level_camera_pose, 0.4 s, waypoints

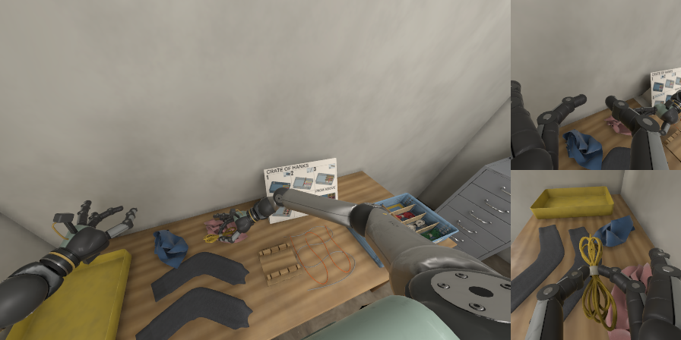R -142 673 380, -83 50 -23, -30 -5 95, 9, tips 0 -17 145, 23 83 143, 0 9 146, -23 88 141. L -389 419 309, 17 21 96, 99 0 -17, 28, tips 0 24 145, 23 -103 129, 0 -22 147, -23 -102 129. Base. Camera 818, 0 64 77, 100 0 0
R464668345417550477470495595009t500500500i500500500m500500500r500500500 L403605327517521596599500483028t500500500i500500500m500500500r500500500 B500500500

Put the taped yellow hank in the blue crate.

R497662349419545462456497590000t500513495i500498501m500483492
